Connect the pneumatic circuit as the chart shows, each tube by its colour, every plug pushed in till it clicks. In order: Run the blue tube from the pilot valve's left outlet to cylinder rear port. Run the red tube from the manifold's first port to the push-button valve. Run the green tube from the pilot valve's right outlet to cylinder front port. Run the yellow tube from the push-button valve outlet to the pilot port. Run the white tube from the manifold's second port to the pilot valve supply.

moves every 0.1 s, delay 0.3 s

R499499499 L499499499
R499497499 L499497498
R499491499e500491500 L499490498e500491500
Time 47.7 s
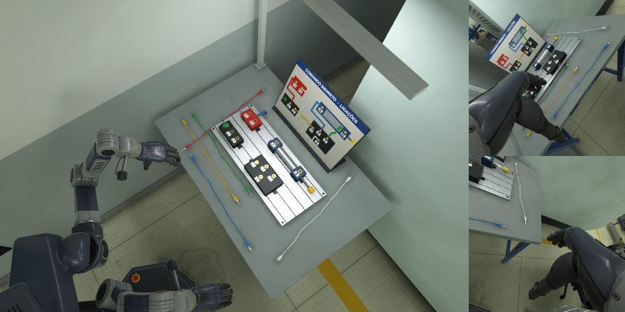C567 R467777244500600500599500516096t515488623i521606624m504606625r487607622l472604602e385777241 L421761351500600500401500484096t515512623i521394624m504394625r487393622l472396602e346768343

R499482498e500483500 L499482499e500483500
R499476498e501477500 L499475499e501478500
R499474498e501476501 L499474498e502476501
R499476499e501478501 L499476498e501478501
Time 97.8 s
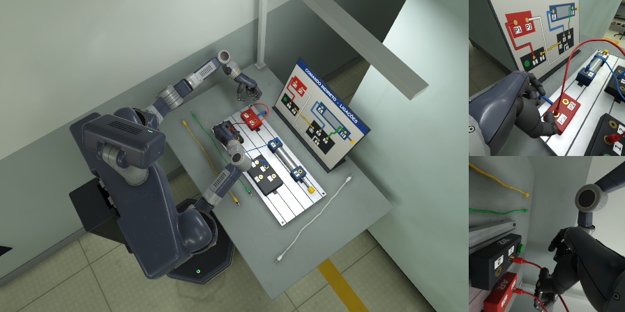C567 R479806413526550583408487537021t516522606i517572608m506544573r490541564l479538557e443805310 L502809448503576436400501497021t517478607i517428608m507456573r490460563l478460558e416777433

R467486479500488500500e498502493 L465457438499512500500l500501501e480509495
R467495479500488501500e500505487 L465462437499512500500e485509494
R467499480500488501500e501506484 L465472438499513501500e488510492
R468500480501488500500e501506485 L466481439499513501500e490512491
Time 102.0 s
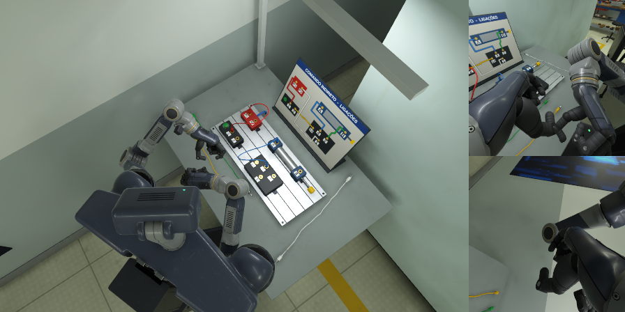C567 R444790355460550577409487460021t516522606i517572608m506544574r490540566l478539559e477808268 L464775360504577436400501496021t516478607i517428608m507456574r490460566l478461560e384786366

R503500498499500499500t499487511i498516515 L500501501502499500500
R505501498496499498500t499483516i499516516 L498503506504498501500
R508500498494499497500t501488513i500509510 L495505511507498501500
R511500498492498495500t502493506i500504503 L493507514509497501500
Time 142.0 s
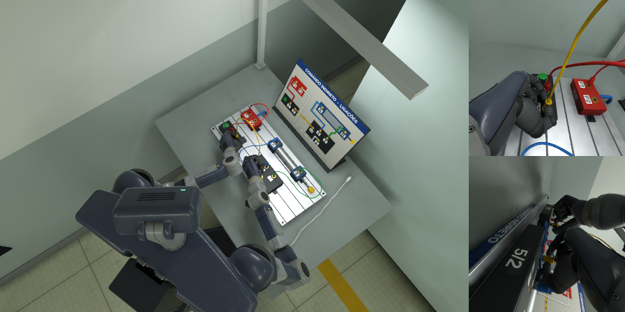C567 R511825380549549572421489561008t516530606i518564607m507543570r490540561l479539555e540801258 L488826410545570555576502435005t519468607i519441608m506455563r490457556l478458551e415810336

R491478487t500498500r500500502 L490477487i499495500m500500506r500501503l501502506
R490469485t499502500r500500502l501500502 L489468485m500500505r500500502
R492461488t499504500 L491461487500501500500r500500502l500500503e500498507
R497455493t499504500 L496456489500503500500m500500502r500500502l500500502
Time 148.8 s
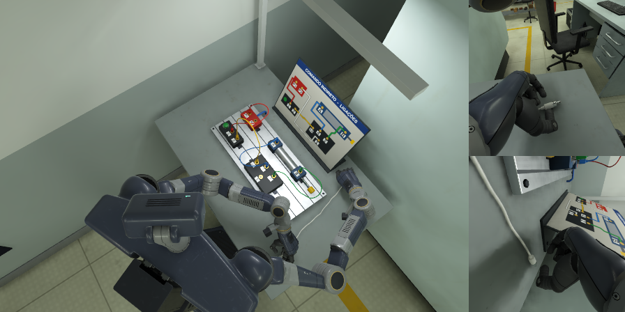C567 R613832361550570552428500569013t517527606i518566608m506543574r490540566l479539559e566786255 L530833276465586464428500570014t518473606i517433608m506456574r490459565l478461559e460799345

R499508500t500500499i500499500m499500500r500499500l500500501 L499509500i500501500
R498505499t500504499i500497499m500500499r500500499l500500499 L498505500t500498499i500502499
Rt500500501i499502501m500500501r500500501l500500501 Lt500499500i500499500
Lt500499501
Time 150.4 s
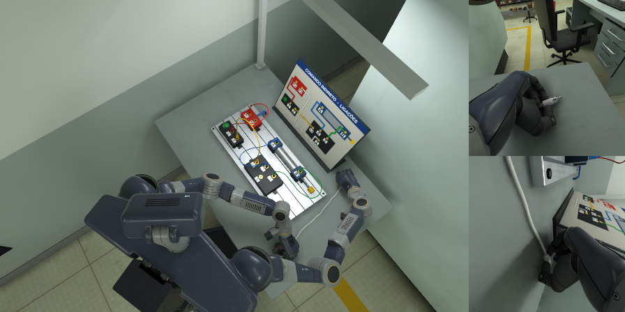C567 R614840363550570552428500569003t517534607i518560608m506543574r490540566l479539560e564789260 L531841274465587464429501570003t518467606i519441608m506456574r490459565l478461559e461801342

Rt501506497i501494497m500500497r500500497l501500497 Lt500492497i501508496m500500497r500500497l501500497
Rt501507497i501493497m500500497r500500497 Lt500492497m500500497r500500497
Rt501507497i501492497m500500497r500500497l501501497 Lm500500497r500500497l500500498
Rm500500497r500500497 Lm500500497r500500497l500500498
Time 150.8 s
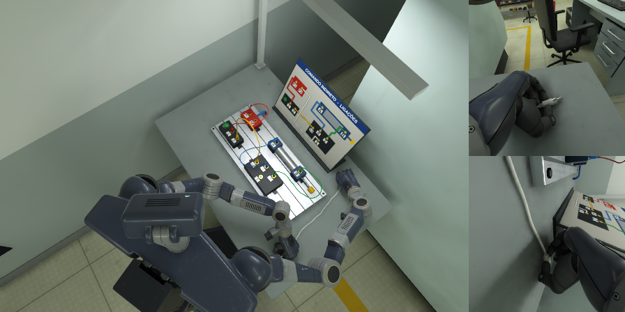C567 R614840363550570552428500569002t517534605i519559607m506543573r490540565l478539559e564789260 L531842274465587464429500570001t519466605i519443607m507456572r490459563l479461557e461801342

Rt501507497m500500497r500500497l500500498 Lm500500497r500500497l500499498
Rm500500497r500500497l500500498
Lm500500497r500499498l500499498
R500500497t501510495i502489495m500500497r500501497l500501498 L499500500t500490495i502510495m500500497r500499498l500499498
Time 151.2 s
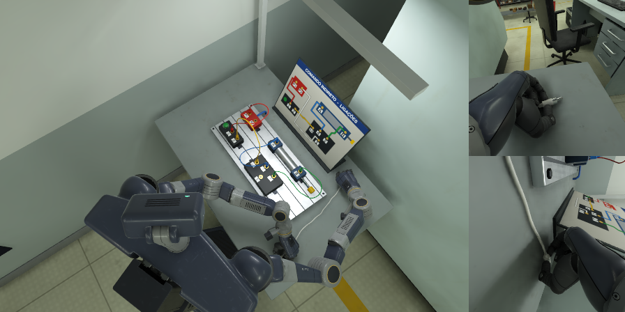C567 R614840362550570552428500569002t517534606i518558607m506543569r490540561l479540555e564789260 L531841274465587464429500570001t518466606i519443607m507456568r490459560l479460554e461801342

R500495493t501511495i502488494m500500497l500501498 L499495501t500489494i502511494
R500487488t501512494l500501498 L499487501t501488494i502512494m500499498r499499499l500499499
R500475485t501509496i502490495m500501498r500501498e506490481 L499476501t501491496i502509495r499499499l500499499
R499466484500500500500t501506498i501494497l500501499e508484480 L499466501t501495498i500506497
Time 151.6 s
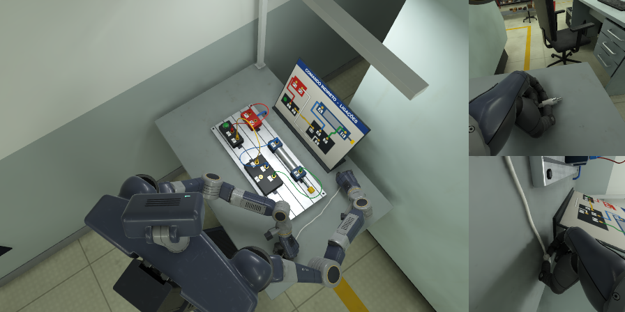C567 R614840362550570552428500569002t517534606i518558608m506543566r490541558l479540553e564789259 L531841274465587464429500570001t518465606i519443607m507456564r490459557l478459552e461801342

R497458488499501501500t501505498m500501499r500501499e509481483 L499459502501499500500r500499499
R491453494498502502500r499502499e510477487 L498454505502499499500
R482450500496504504500e513468490 L496450511504499497500t501493497i501507497
R474446505494506506500e514459495 L494447516506498495500t501492496i501508496e505479519
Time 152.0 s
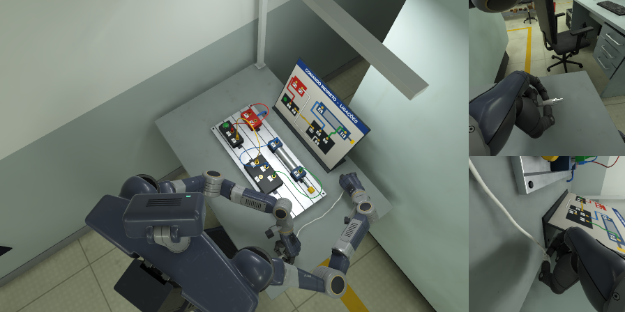C567 R615829356550570551428500570002t517534607i518558608m506544563r490542556l478542551e566786251 L532830275465587464429500570001t517466606i519443608m507455563r490458556l478458551e462798344

R468445507492508508500e514454500 L492446519507498494500t502491495i502509495e504477521
R465446507492509509500e512452505 L492447521508498493500t502489494i502510494e504475519
R465450507492509509500e508453510 L492449522508497493500t502488494i502511494e504474517
R465454507493509510500e505456514 L492453522508497493500e504473516
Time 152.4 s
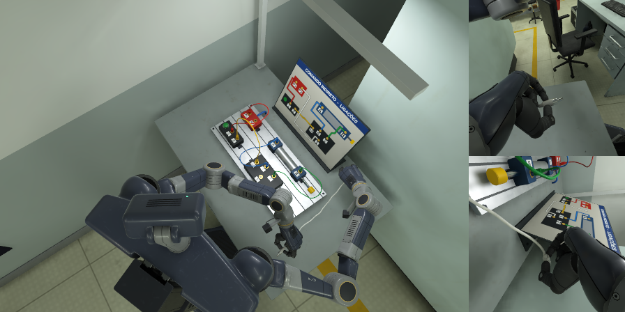C567 R607807356548577543433500575002t518534607i518558608m506545563r490543556l478542551e571772246 L531808281472591470427500568001t517466606i519444608m507455563r490457556l478458551e464791351

R466460508493509510500e502461515 L493459522509498494500
R466467509493509510500 L493466521509498494500
R467476510494509511500 L492474521508497493500
R467485511494509511500 L492483522509497493500
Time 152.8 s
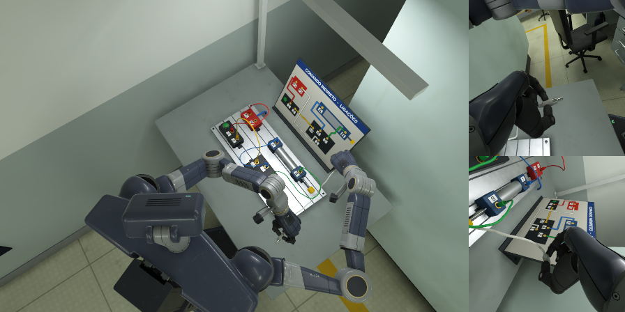C567 R592786359541587528444500583002t518534607i518558608m506545563r490543556l478542551e575751249 L529787291483597480424500565001t518466606i519444608m507455563r490457556l478458551e466780359

R468492511494509511500 L493492522509497494500t502489494i502510494
R469497512495509511500 L493498522509497494500
R470499513495509511500e499502522 L493499522509498494500t501493497i501507497
R470499514496509511500e498502524 L493499521509498494500t501495498i501505498
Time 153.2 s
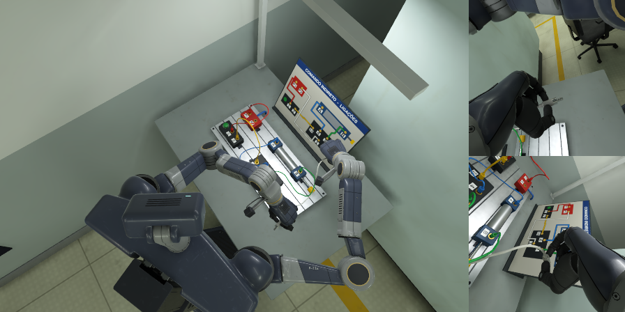C567 R577778364529595515456500590002t518534607i518558608m506545563r490543556l478542551e575739257 L527778301494600492421500561001t518466606i519444608m507455563r490457556l478458551e465773365

R471499515496509511500e496497524 L492500521509497494500i501505497
R472499516496509511500 L492500521510497494500
R472498517497509511500 L493499522510497494500
R473499518497509511500 L493500521509497495500
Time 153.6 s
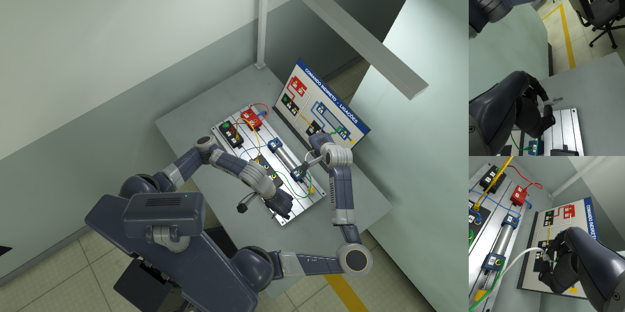C567 R564778370514599505469499595002t518534607i518558608m506545563r490543556l478542551e574738266 L525778312504600505419500558002t518466606i518444608m507455563r490457556l478458551e460771370

R474500519498509512500e494500523 L493500521509497495500
R475500521498509512500 L493500521510497495500
R476499522498509511500 L492500522510497494500
R476499522499509511500 L492500522510498494500
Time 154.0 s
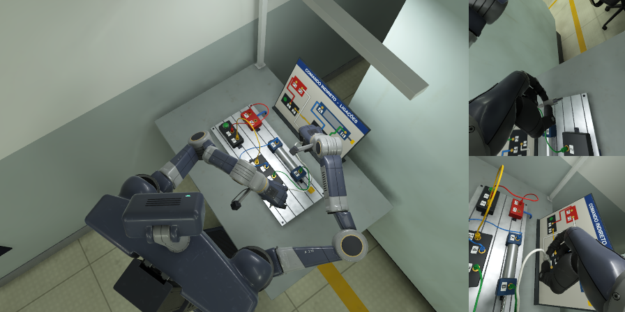C567 R553777378497600500482500598002t518534607i518558608m506545563r490543556l478542551e572737276 L523778322512597519416500554002t518466606i519444608m507455563r490457556l478458551e455771374

R477500523500509512500 L493500521509498495500e482500510
R478500525500509512500 L493500521510497495500e483498509
R478500525500509512500 L494500521510497495500e483500508
R478501526501509512500 L494501521510497495500
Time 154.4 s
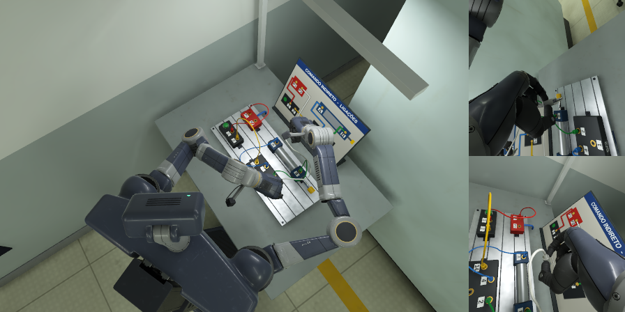C567 R542777388479598499495500600002t518534607i518558608m506545563r490543556l478542551e570738285 L521778332520592534414500551002t518466606i519444608m507455563r490457556l478458551e449771378

R479503527501509512500 L493501521510497495500
R480508528501509512500e487510522 L493503521510497495500
R480515528502509511500 L494509522510497496500
R481524528503509511500t500506497i502493496 L494517522510497496500
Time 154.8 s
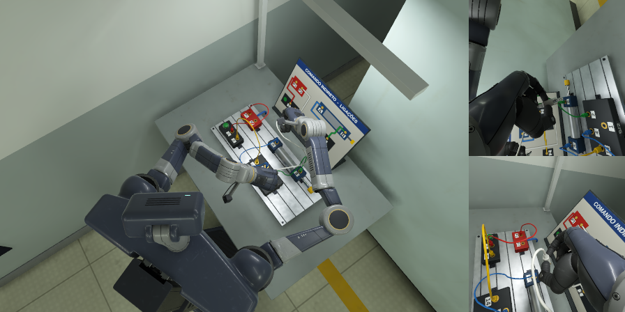C567 R533778401461592504509499600002t518534607i518558608m506545563r490543556l478542551e566741295 L519778343525584548412500547002t518466606i519444608m507455563r490457556l478458551e442771382

R481531529503509512500t500508496i502491495 L494525521510497495500
R482536529503509511500t500509495i502490494 L494532521510497495500e467522497
R482539528503509511500t501510495i502489493 L494536520510497496500
R484541525503508510500t501512494i502488492 L494538518509498497500
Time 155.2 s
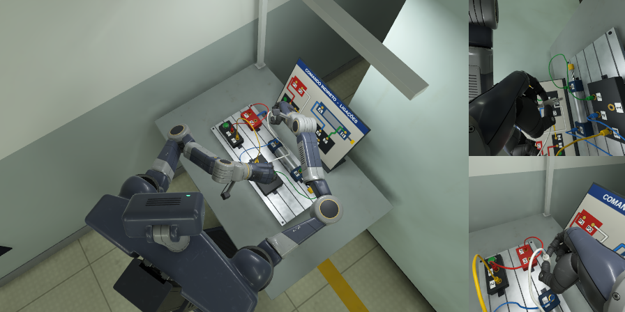C567 R525786414446583513522499598002t517534606i519558608m506545563r490543556l478542551e561748303 L517783353528575560410500543002t518466606i519444608m507455563r490457556l478458551e433775384

R487540519503507507500t502513493e480530512 L496538513507499497500
R492537512503505504500i499488493e483525509 L497536508504499498500
R496532504502502502500e487521505 L498532503502499499500
R499526500t502511494 L500526500
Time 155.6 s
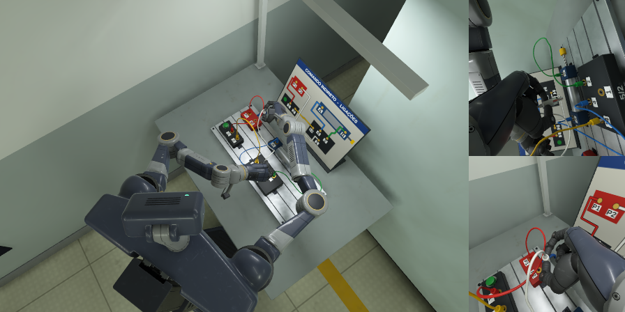C567 R518803427436573523534500594001t517535606i522557608m506545563r490543556l478542551e553761311 L515799363530564571408500539002t518466606i519444608m507455563r490457556l478458551e419785382

R500518499t502508496i498492495 L500518499
R500510498t501505498i497494497 L500511499
R500504498 L499505499
Ri499493496
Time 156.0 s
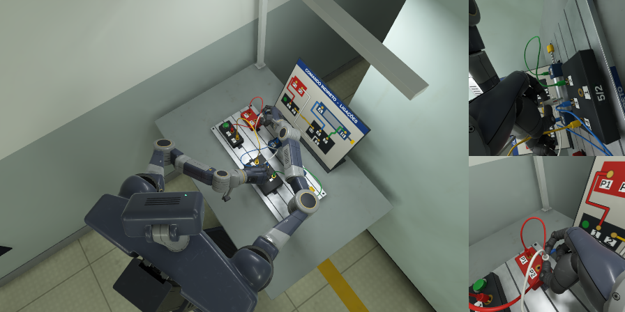C567 R516816430435571526537499593001t517535606i523557608m506545563r490543556l478542551e547770314 L515811364530561573408500538002t518466606i519444608m507455563r490457556l478458551e412793377

hold
hold
hold
hold
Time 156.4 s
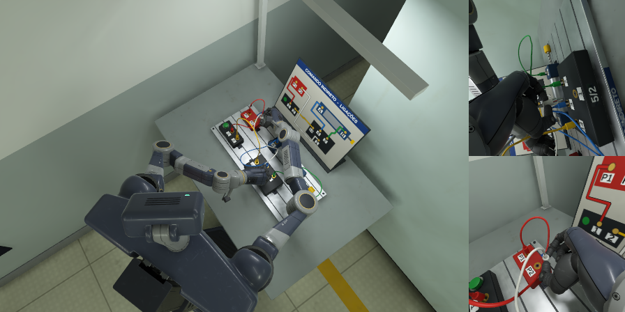C567 R516818429435571526537499593002t517534607i518558609m506545563r490543556l478542551e547772314 L515814364530561573408500538002t518466606i519444608m507455563r490457556l478458551e410795376

L501499499
R500498498
hold
R500499498
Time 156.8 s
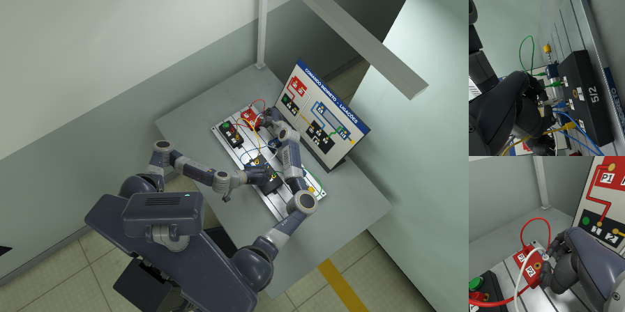C567 R516818429435571526537499593002t517534607i518558609m506545563r490543556l478542551e547772314 L515813364530561573408500538002t518466606i519444608m507455563r490457556l478458551e410795376

hold
L500500499
R492500502499500499500 L499502497504500499500
R484500506 L499504495508500497500
R480501507499500498500 L498506495510500496500
R483502506 L498508495510500497500
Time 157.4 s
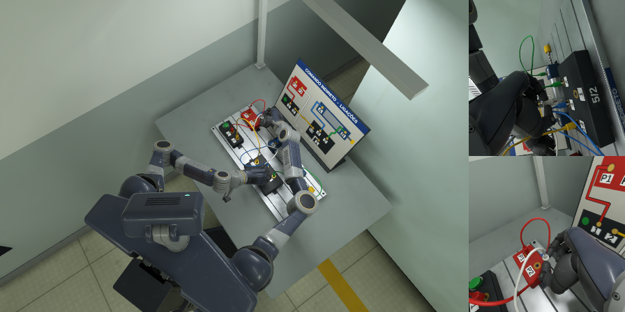C567 R517818429435571526537499593002t517534607i518558609m506545563r490543556l478542551e547772313 L515813364530561573408500538002t518466606i519444608m507455563r490457556l478458551e411795376

R489503504500501498500 L499509496506500498500
R496504501500501499500 L500509498
R499505499 L500508499
R500505498 L500507499
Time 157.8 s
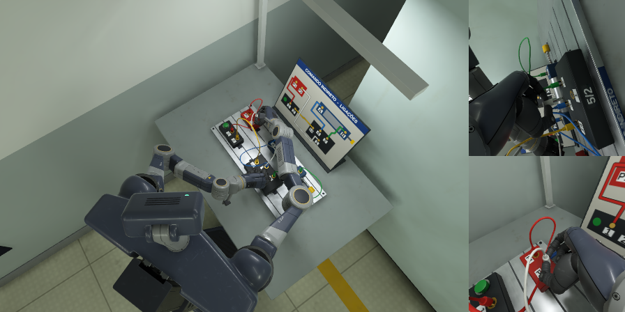C567 R510819433437573525536500593002t517534607i518558609m506545563r490543556l478542551e542771318 L515816363533550580408500538002t518466606i519444608m507455563r490457556l478458551e409799373

R499504498 L500505499
R499504498 L499505499
R499504498 L499505499
R500504498 L500505499
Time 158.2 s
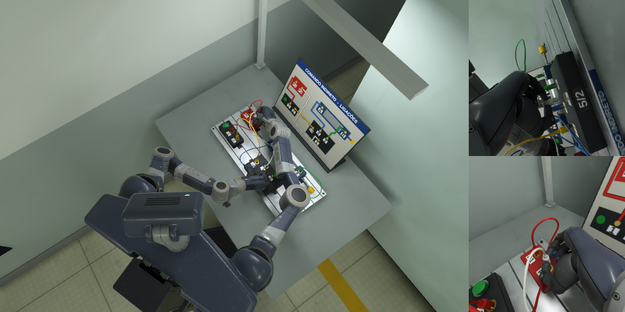C567 R509821433437574525537500593002t517534607i518558609m506545563r490543556l478542551e540772319 L515819363533548581408500538002t518466606i519444608m507455563r490457556l478458551e408801371

R500504498 Lt501494497e501498503
Rt501508496i502492496 Lt501492496i501507496
Rt501510495i502491495 Lt502491496i502508496
Rt501511495i502490495 Lt502490495i502509495
